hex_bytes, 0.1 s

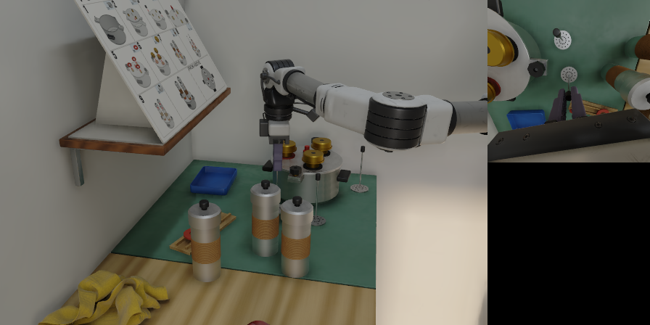R 79 475 1136, 0 100 1, -2 1 -100, 11. Base. Camera 633, 0 38 92, 100 1 0

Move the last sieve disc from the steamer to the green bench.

800800867800800800FEF800800800
